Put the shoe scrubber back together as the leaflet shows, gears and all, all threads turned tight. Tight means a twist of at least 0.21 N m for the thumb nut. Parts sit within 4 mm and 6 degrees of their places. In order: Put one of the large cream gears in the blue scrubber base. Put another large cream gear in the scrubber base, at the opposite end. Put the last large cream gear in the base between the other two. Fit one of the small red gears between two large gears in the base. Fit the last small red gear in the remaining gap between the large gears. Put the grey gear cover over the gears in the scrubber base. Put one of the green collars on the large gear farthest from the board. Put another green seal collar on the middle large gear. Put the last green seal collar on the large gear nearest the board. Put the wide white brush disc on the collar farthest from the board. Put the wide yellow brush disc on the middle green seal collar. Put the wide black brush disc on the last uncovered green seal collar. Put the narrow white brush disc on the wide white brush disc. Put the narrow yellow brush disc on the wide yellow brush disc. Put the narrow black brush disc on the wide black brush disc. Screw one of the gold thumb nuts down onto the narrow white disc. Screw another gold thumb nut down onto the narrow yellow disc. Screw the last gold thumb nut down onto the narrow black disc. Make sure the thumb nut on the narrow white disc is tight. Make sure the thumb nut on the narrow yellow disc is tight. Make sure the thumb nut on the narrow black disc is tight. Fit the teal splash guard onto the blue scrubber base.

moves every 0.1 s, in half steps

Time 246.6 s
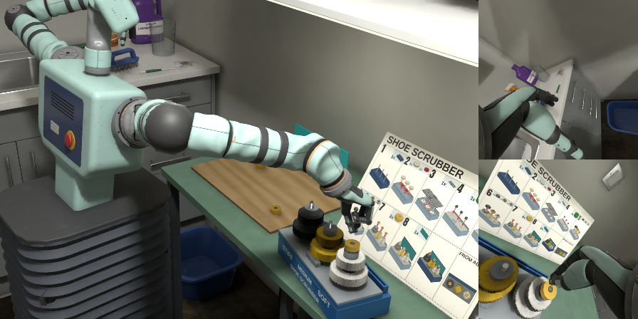C527 R567666499500600500599500510000t511537604i514544606m505537560e475603481 L413631731500600500480500402081t513510603i518411604m503410605e338606694

R498496520500498500500t502501499i501499499
R499494543500494500500t501485500i500513501m500500502
R501496574500490500500t501475500i499523501m500500503
R503496597500488500500t500476500i499523500
R504496611500486500500i499515499
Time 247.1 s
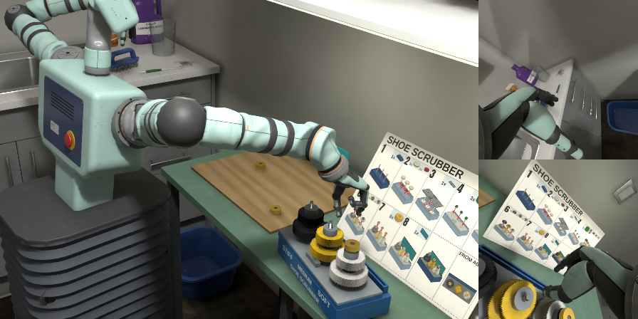C527 R568666518499600499598501518023t513515605i513565606m505537562e480601483 L413631731500600500480500402081t513510603i518411604m503410605e338606694

R500498616500486500500t500494499e549510512
R495504615502486498500t500498500i499501500e550512514
R487510614502484498500e553508519
R473522611502484500500i500499500e553510521
R464528607502484500500t500501500
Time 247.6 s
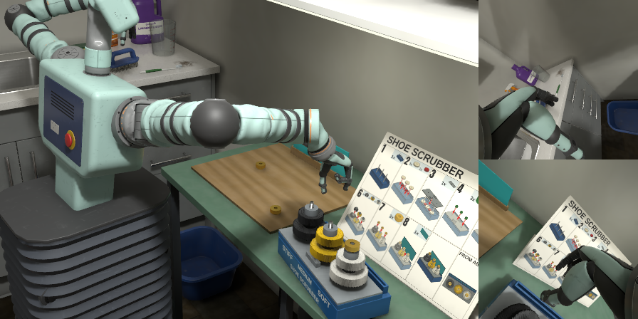C527 R565670550500600500595500532028t512511604i513567606m505537562e495603488 L413631731500600500480500402081t513510603i518411604m503410605e338606694

R455538599500484500500
R446544593500484500500
R438550583502484500500
R433554576502484500500
R431556576500484500500
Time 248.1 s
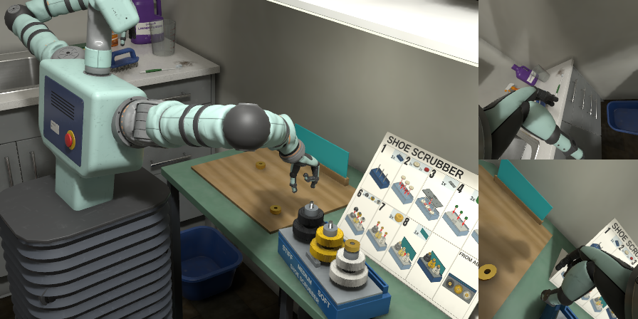C527 R549684574500600499589500546028t512512604i513567606m505537562e510608496 L413631731500600500480500402081t513510603i518411604m503410605e337606694

R432556574500484500500
R435554566502486500500
R446550556502488500500e550542553
R462542537
R480534518500496500500
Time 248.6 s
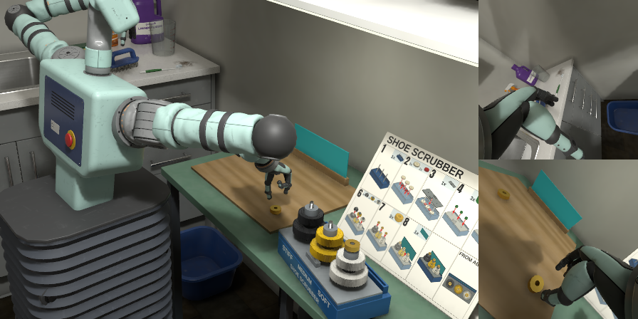C527 R535698590500600500584500555028t512512604i513567606m505537562e524619510 L413631731500600500480500402081t513510603i518411604m503410605e337606694

R491520504
R496508499
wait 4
R500498498
hold
hold
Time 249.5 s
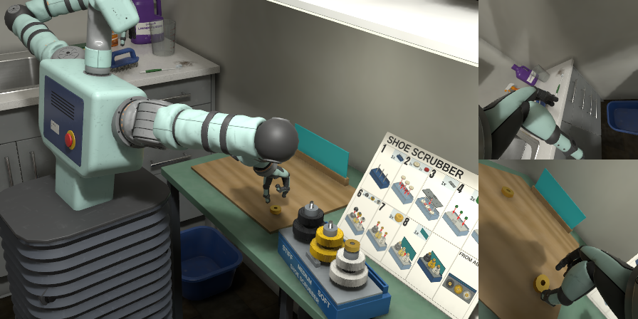C527 R535701590500600500583500555028t512512604i513567606m505537562e525622511 L413631731500600500480500402081t513510603i518411604m503410605e337606694

R500496498
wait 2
R498518498
R496536497
R498538498
R498532498502502498500
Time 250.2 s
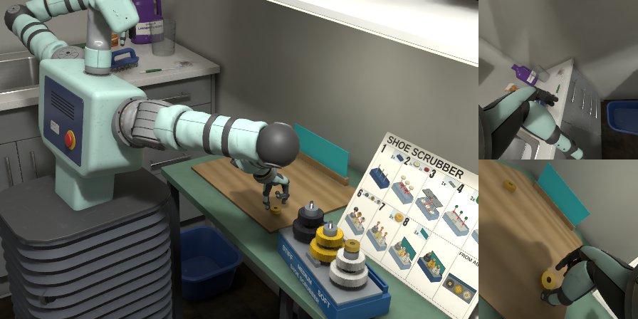C527 R535707590500600500583501555028t512512604i513567606m505537562e526626513 L413631731500600500480500402081t513510603i518411604m503410605e337606694

R498520500
R498508500500500500500
hold
R498498498
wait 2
Rt500503500i500497500
Rt500505500i500495500
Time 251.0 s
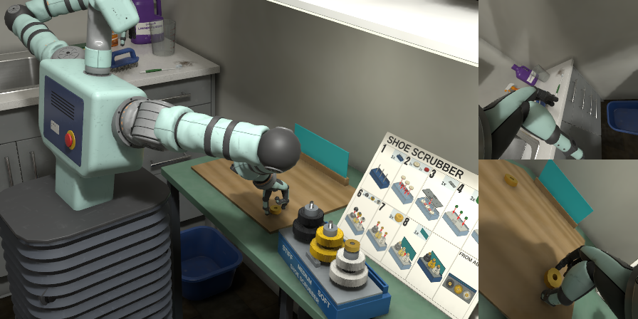C527 R535710590500600500584500555027t512512604i513567606m505537562e527628513 L413631731500600500480500402081t513510603i518411604m503410605e337606694

Ri500495500
Rt500504500i500495500
Rt500504500i500494500
Rt500504500i500494500
Rt500504500i500494500
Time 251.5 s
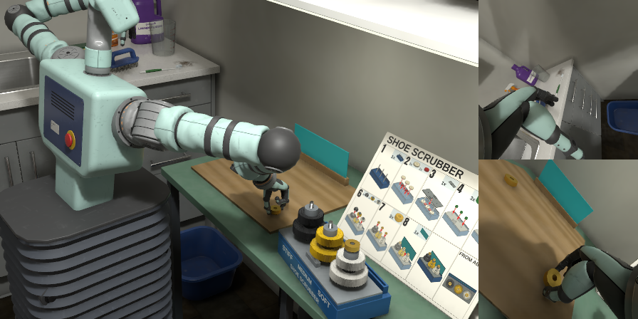C527 R535710590500600500584500555018t513518605i513559606m505537562e527628513 L413631731500600500480500402081t513510603i518411604m503410605e337606694

Ri500495499
Rt501511498i502488497m500500498
R498494498t502518495i503481494m500500497
R498474498t502521494i503480493
R503450495t501515496i501485496m500500497
R512422480t500509498i500490498m500500497
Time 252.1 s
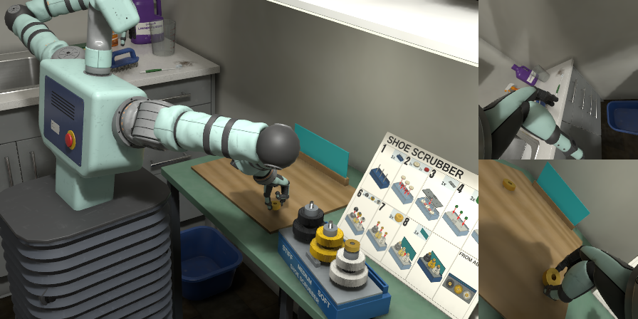C527 R535706589500600500584500555015t513520604i513557605m505537560e526624511 L413631731500600500480500402081t513510603i518411604m503410605e337606694

R522402464t501510498i501489497
R534402444t501512497i502487496m500500497
R544408427t501515497i503485496
R549414420t501517496i503483495m500500498
R550420416t501519495i503482494m500500498
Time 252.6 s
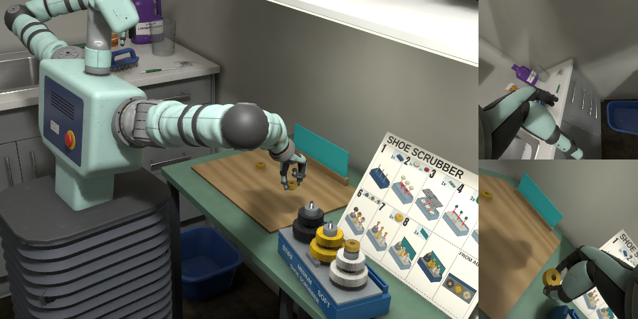C527 R545680573500600500584500555015t513519604i513557605m506537555e506607494 L413630731500600500480500402081t513510603i518411604m503410605e337606694

R547426410t502521494i503480493m500500498e418474454
R543434403e422484461
R534446395m500501498e427488469
R527458387m500501499e432494474
R521474380e437502477
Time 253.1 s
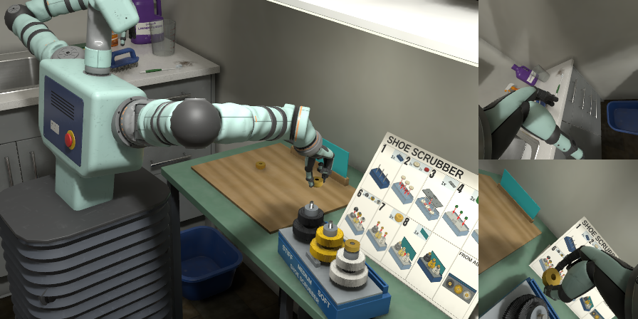C527 R556664546500600501584500555015t512520604i515557605m506538553e484602484 L413630731500600500480500402081t513510603i518411604m503410605e337606694

R513488378e443510480
R507496385e453518482
R505504399
R504516431
R501524464
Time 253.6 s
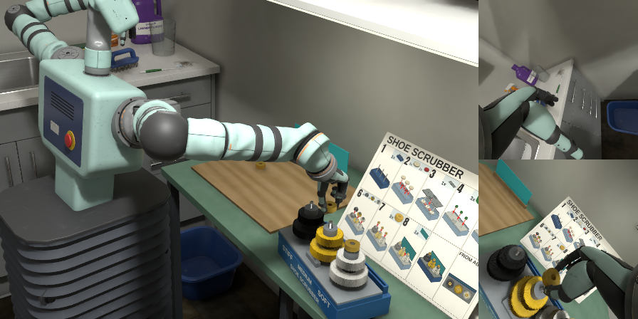C527 R559665518500600501584499555015t512520604i515557605m506538553e473606479 L413630731500600500480500402081t513510603i518411604m503410605e338606694

R499516487
hold
R498496500t504520494i501480493
hold
hold
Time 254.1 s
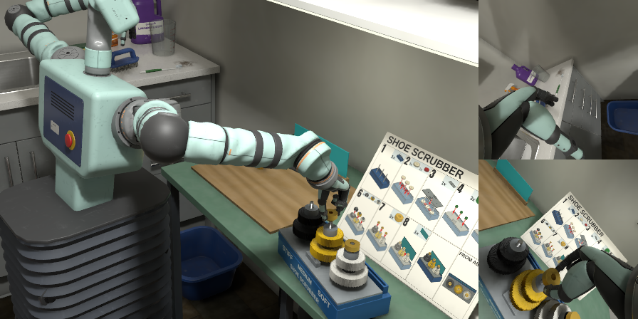C527 R559667516500600500584500555015t513520604i514557605m506538553e473607479 L413631731500600500480500402081t513510603i518411604m503410605e338606694

hold
hold
hold
hold
R500498500t500520494
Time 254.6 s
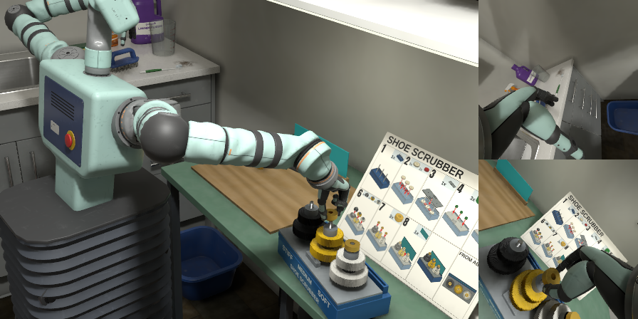C527 R559668516500600500584500555015t515520604i512556605m506538553e473607479 L413631731500600500480500402081t513510603i518411604m503410605e338606694

R502500498
R500500498
R498502498
R498504498
R498506500
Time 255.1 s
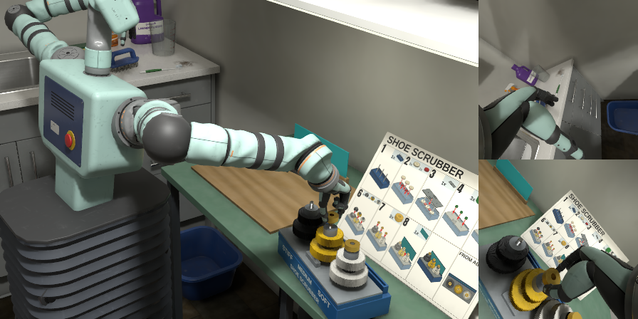C527 R560669516500600500584500555015t514520604i512557605m506538553e474607479 L413631731500600500480500402081t513510603i518411604m503410605e338606694

R498510500
R498512500
R496506499
Rt500520494
R498498500
hold
Rt500515496i503485496
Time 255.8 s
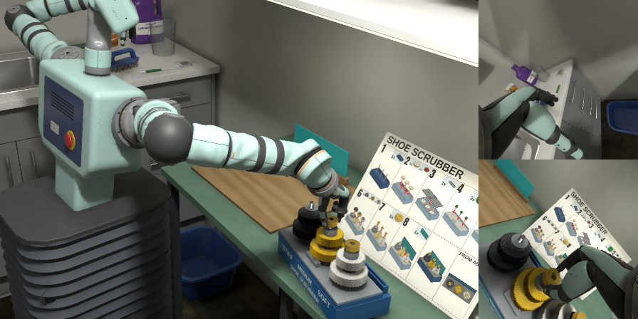C527 R560672516500600500584500555015t514520604i512557605m506538553e475607479 L413631731500600500480500402081t513510603i518411604m503410605e338606694

Rt500505499i501495499
R498498500500502500500t500499500i500501500
Rt500499500
Rt501498500i500501500
R504496509t501498500i500502500
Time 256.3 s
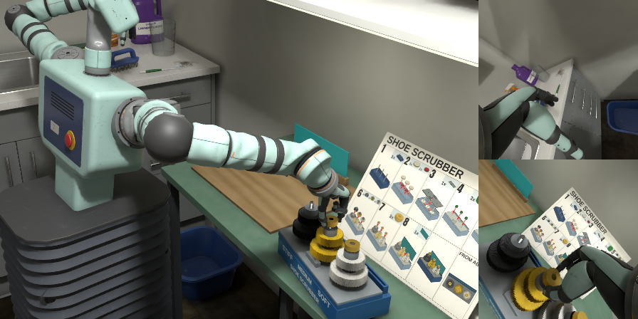C527 R560672516500600500584500554018t513518604i512559605m506538553e475607480 L413631731500600500480500402081t513510603i518411604m503410605e338606694

R510496519500498500500t500495500i500506500m500500501
R506498528500496500500t500492500i500510500m500499505
R503498537500494498500t501495500m500500505
R511498537500492498500t502499500m500500505
R525496530500492500500t502503500m500500505
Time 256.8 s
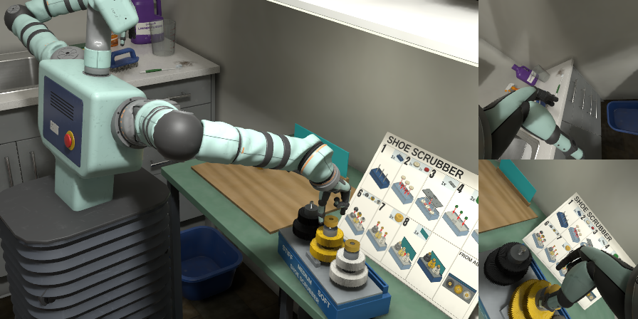C527 R562672523500600500582500558037t513503604i512568605m506538558e480606481 L413630731500600500480500402081t513510603i518411604m503410605e338606694

R534496513500492500500t500506500
R538498494500492500500t497507500m500499503
R530498472500492500500t494508500
R514500454500492498500t491505500
R487500454500492498500t491500500m500500501
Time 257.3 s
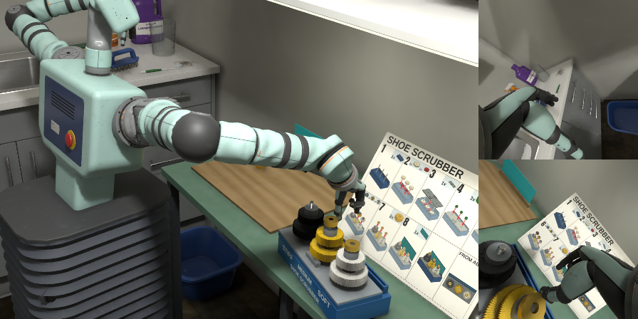C527 R570672521500600500577500563025t515515604i512569605m506537562e486608482 L413631732500600500480500402081t513510603i518411604m503410605e338606694

R464500468500490500500t493496500e464514484
R455498489500490500500t497493500
R457498510500492500500t500492500
R470496526500492500500t503494500
R484496538500492500500t506497500
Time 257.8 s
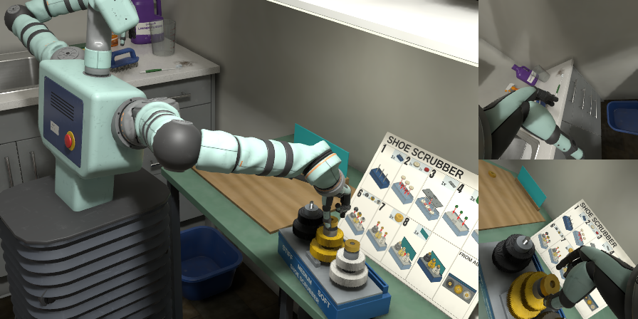C527 R561672519500600500572500570033t505506604i512569605m506537563e479610480 L413630731500600500480500402081t513510603i518411604m503410605e338606694

R502498539500492500500t507501501
R517496534500494500500t507505501
R533496519500494500500t504508500
R542498503502492500500t500510500
R537498479502492500500t496509500
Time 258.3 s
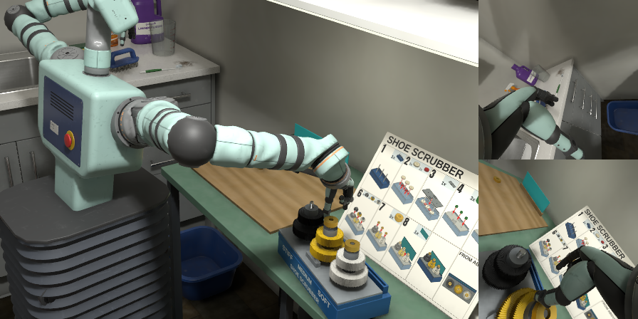C527 R566672527500600500567500574032t521508604i512569605m506537563e487610482 L413631732500600500480500402081t513510603i518411604m503410605e338606694

R523500460500492500500t493505500
R495500456500490498500t491500500
R469500461500490498500t492496500
R457500479500492500500t495492501
R455498501500492500500t499490501
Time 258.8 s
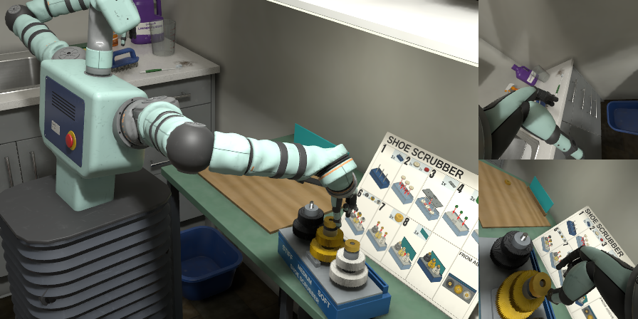C527 R564672518500600500561500580024t506516603i512569605m506537563e483612480 L414630731500600500480500402081t513510603i518411604m503410605e337607694

R463496521500492500500t504491501
R477496534500494500500t507495501
R496496540500494500500t509499501
R513498537500492500500t508504501
R529498526500492500500t505508500
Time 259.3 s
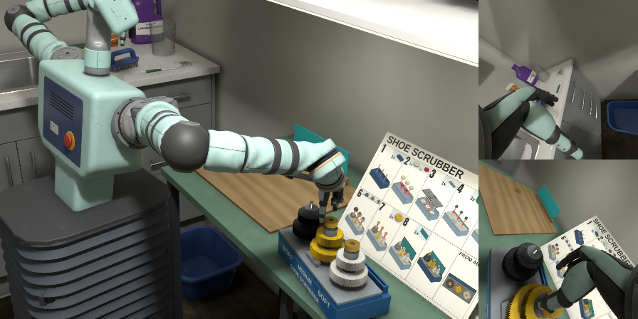C527 R560672526500600500555500584040t515500604i512569605m506537563e483611481 L413631731500600500480500402081t513510603i518411604m503410605e338606694

R539498510500492500500t501510500
R538498485500492500500t496510500
R530498465500492500500t494506500
R503500456500492498500t492501500e499512496
R478500457500492498500t492496500e475518485
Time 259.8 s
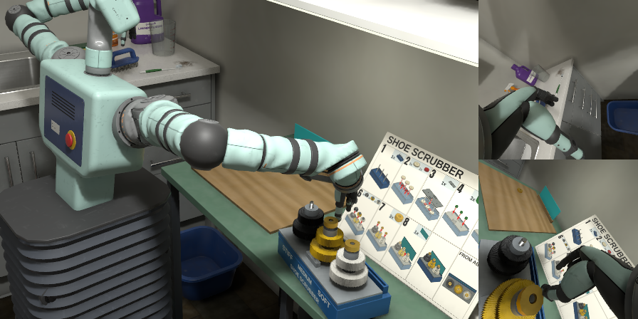C527 R567672523500600500549500587021t516519604i512569605m506537563e489612483 L414631732500600500480500402081t513510603i518411604m503410605e338606694

R461500471500492500500t494491500e468512485
R453500490500492500500t498487501
R459498512500492500500t504488501
R470496525500492500500t508493501
R488496498t509498501
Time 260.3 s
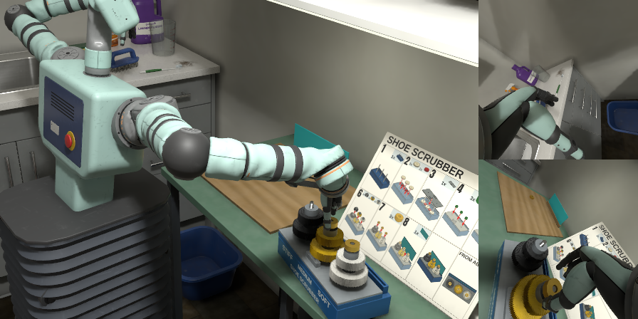C527 R558673521501600500541500591036t507504604i512569605m506537563e483614480 L413630731500600500480500402081t513510603i518411604m503410605e338606694

R501494465t508503501
R504496468t503505501
Rt500505500
R498496498
hold
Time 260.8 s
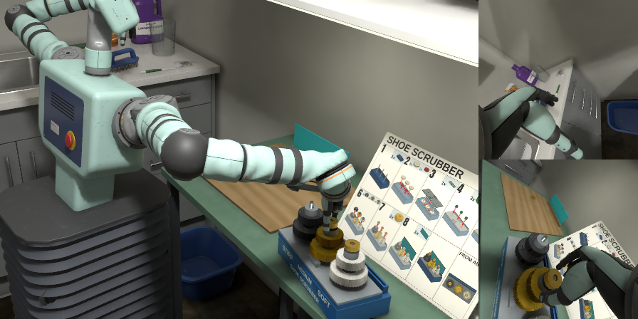C527 R559672516500600500541500591031t513509605i512569605m506537563e482614479 L413630731500600500480500402081t513510603i518411604m503410605e338606694

hold
hold
hold
R496496499
hold
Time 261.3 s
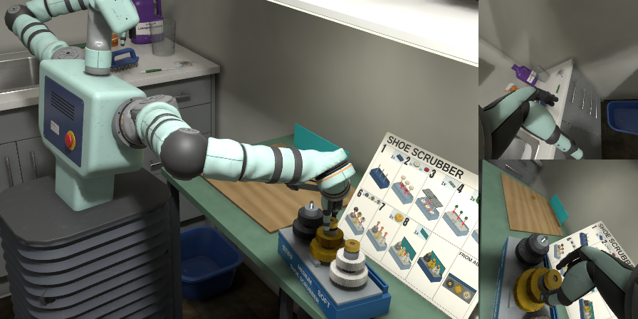C527 R559672516500600500541500591030t513510604i512569605m506537563e482614479 L413630731500600500480500402081t513510603i518411604m503410605e338606694

hold
hold
R504500511502498500500
R508502522
R496500528
R486498530
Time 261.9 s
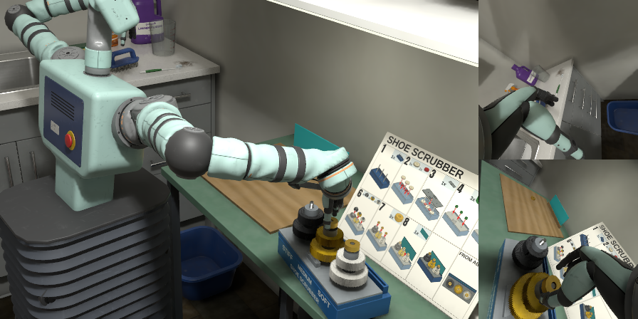C527 R559673520500600500540500592034t512506604i512569605m506537563e484614480 L414630731500600500480500402081t513510603i518411604m503410605e338606694

R491496535500500500500t501505500
R506496538t501508500
R527498530t500510500
R540498514t497511500
R543498490t493508500
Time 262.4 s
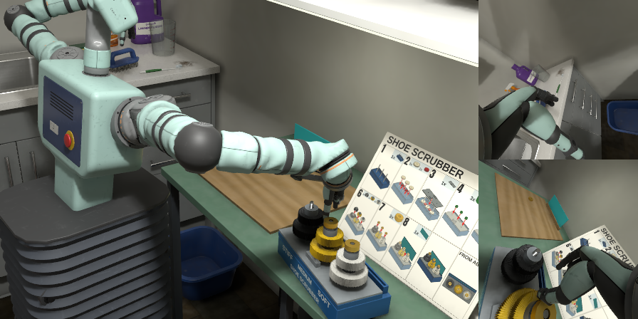C527 R563673528500600500540500591028t518512604i512569605m506537563e489612483 L413631731500600500480500402081t513510603i518411604m503410605e338606694

R536500466t492503500
R507498457t497498500
R478496459t500496500
R462496476t501496500
R458496495t502496500
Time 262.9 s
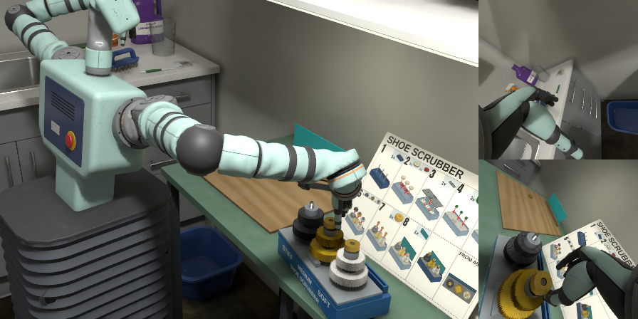C527 R563673519500600501540499592028t508512604i512569605m506537563e487613481 L413630731500600500480500402081t513510603i518411604m503410605e338606694

R462496515t505497501
R474496529t507500501e483506492
R490496539t508503501e504502501
R506498540t506507500
R528498534t503509500
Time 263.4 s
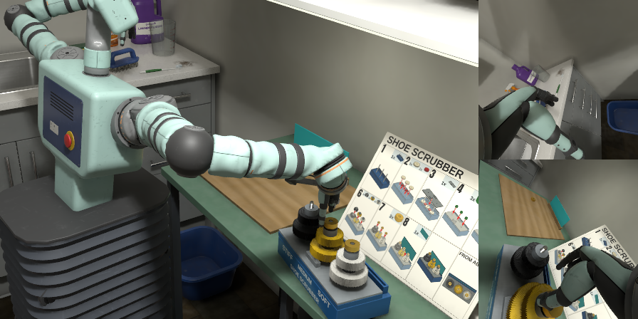C527 R559673526500600500540500592037t517503605i512569605m506537563e485613481 L413630731500600500480500402081t513510603i518411604m503410605e338606694

R543496521t499510500
R544496493t495509500
R536498465t493504500
R505498454t495500500
R474498456t497497500
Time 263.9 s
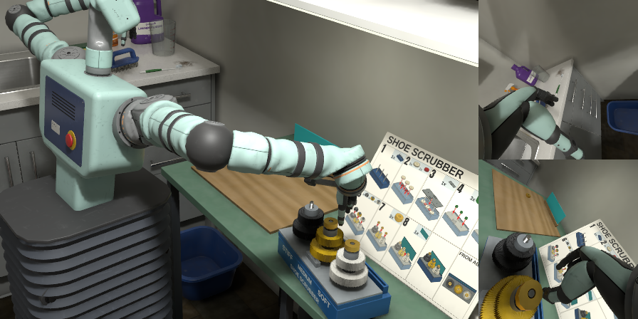C527 R568673524499600501540500592026t515514605i512569605m506537563e492613483 L414631731500600500480500402081t513510603i518411604m503410605e338606694

R454496464t499496500
R448494473t501495500
R466494487t503496500
R488496498t501499500
hold
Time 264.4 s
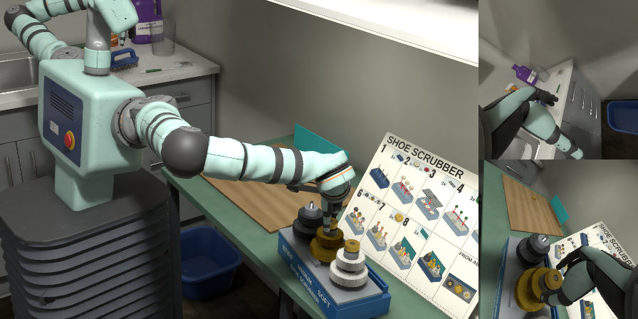C527 R559673516500600500540500592030t512509604i512569605m506537563e483614480 L413630731500600500480500402081t513510603i518411604m503410605e338606694

hold
hold
hold
R496496497
R496496497
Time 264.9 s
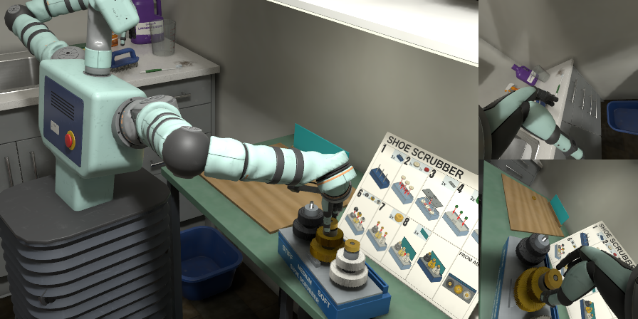C527 R559673516500600500540500592030t513510604i512569605m506537563e483614480 L413630731500600500480500402081t513510603i518411604m503410605e338606694

hold
hold
R498496500500462500500t500503500i500497500
R498496500500424500500t500505500i500495500e558514518
R500496500500418500500t500505500e561532521
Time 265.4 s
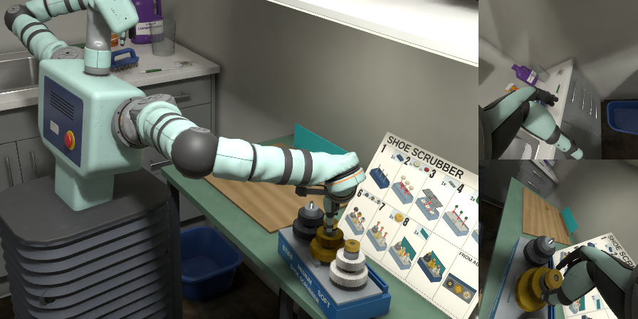C527 R558673516500600501513499599027t513512605i512567605m506537563e489615482 L413630731500600500480500402081t513510603i518411604m503410605e338606694

R498496500498424500500t500505500i500495500e553552519
R498496500498444500500t500504500i500494500e540550516
R498496500498472500500t500504500i500494500
Rt500504500i500494500
Rt500504500i500499500
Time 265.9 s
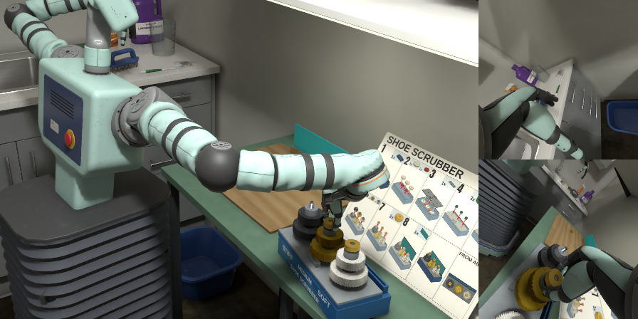C527 R559673516500600500472500596018t513518605i512561606m506537563e497623485 L413630731500600500480500402081t513510603i518411604m503410605e337605693

Rt500504500
Rt500505500
R498496500502520500500t500505499i501491498
R498496500502552500500t501514496i503480495m500500497
R496498499500574500500t502524491i504472490e441532471
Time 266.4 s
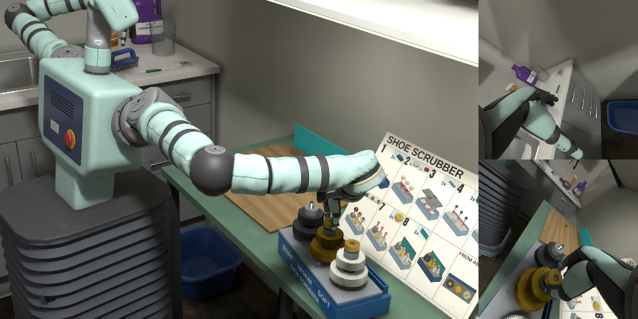C527 R559673516499600500491500600014t512521605i513559605m506537562e493625483 L414630731500600500480500402081t513510603i518411604m503410605e337605693

R496496499500584498500t503525490i504472489 Le502508502
R496496499500584498500t505526491m500500497e433492476
R496496499500584500500e440452482
R496496501500578500500t511525491i498473488m500500497e453436490
R496496501500570498500m500500497e465432499
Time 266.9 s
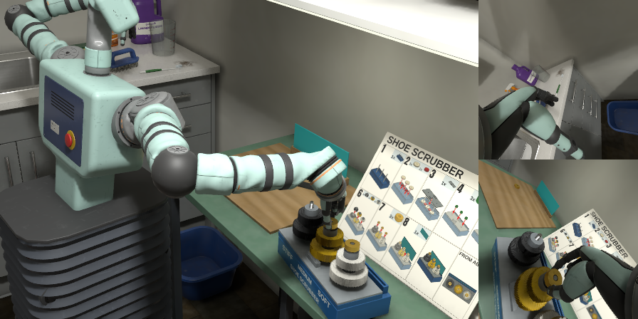C527 R559673516499600500564501577012t508522604i517557606m506537557e477621477 L413630731500600500480500402081t513510603i518411604m503410605e338606694

R498496500500564498500e478430506
R498496500500562498500t508526490i504474490m500500498
R496496501500562500500m500500498
R495496503500562500500e505452517
R495496503500562500500
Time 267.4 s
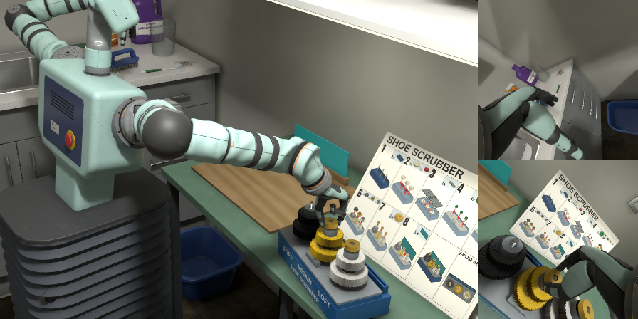C527 R559673516500600499596501527012t516522604i512557606m506537554e474604480 L413630731500600500480500402081t513510603i518411604m503410605e338606694

R497496504500564500500t502525490m500501499e516484510
R499496504500550498500
R499496504500524498500
hold
hold
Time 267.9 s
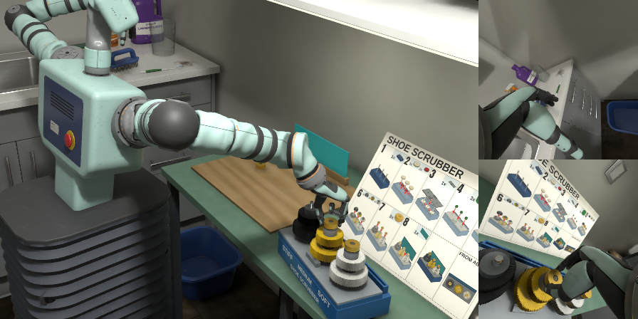C527 R559673517500600500600500493014t513521604i512557606m506538553e477602482 L413630731500600500480500402081t513510603i518411604m503410605e338606694

Rt503520494i503479493
Rt501507499i501493499
Rt500499500i500501500
R498496502500494500500i500501500
R496498499500464500500t501499500i500502500
R495498495500434502500t501498500i501502500e481510492
R498496491500420500500t501494500i501504500m500500501
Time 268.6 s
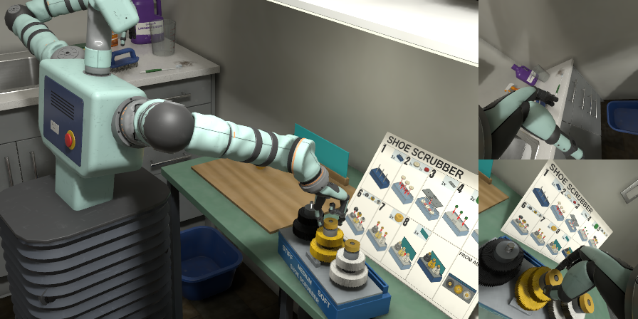C527 R559673517499600499596501527019t513519604i512562606m506538553e475602481 L413631731500600500480500402081t513510603i518411604m503410605e338606694

R499496494502416498500t500493500i501506499m500499505
R499498496502414500500t499495500m500500505
R500498500500406500500t499498500i500502500m500500505e530566492
R500496502500416498500m500500505
R500496502500454500500i500498500
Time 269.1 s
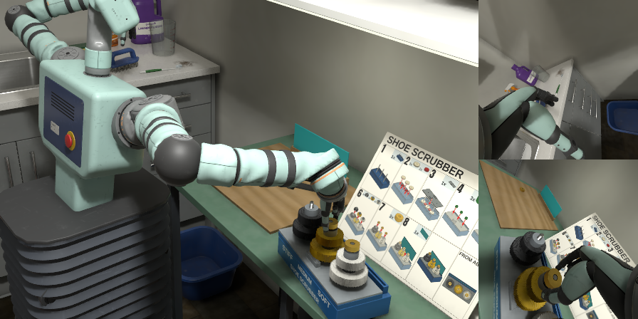C527 R559673516501600500550500587026t513513604i513566606m506537560e479617478 L414630731500600500480500402081t513510603i518411604m503410605e338607694

R498496500
R496496499500498500500
hold
Rm500500501
hold
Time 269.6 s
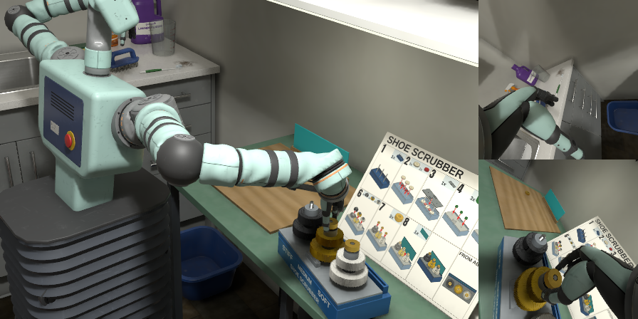C527 R559673516500600500548500588025t513513604i513565605m506537562e480617479 L413630731500600500480500402081t513510603i518411604m503410605e338607694

hold
R498498500
R498498500
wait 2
R498496500t500502500i500499500
R496494499500502500500t500505500i500495500
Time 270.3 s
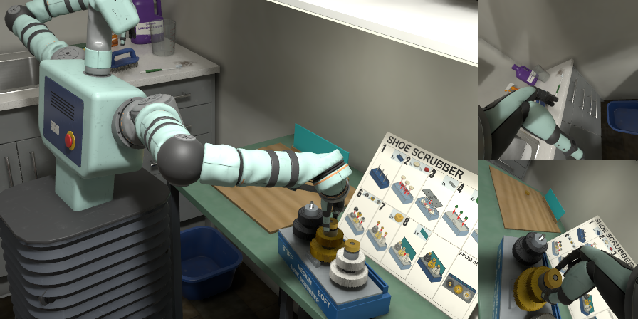C527 R559673516500600500548500588025t513513604i513565605m506537562e480617479 L413630731500600500480500402081t513510603i518411604m503410605e338607694

hold
Rt500505500i500495500
Rt500504500i500498500
Rt500504500i500501500
Rt500501500i500498500
R498498500500504500500t500509498i501489498m500500499
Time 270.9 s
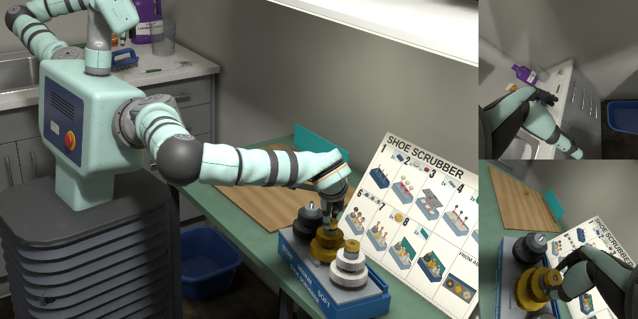C527 R559673516500600500549500587018t513519605i513562605m506537562e480617478 L413630731500600500480500402081t513510603i518411604m503410605e338607694

R498498502500526500500t501514496i502483496m500500497
R498498500500550500500t501511497i502487497
R496496499500560500500t501513497i501486497m500500497e472470498
R496496501500562500500t502515496i501484496m500500497
R498498500500564500500t504518495i502482494
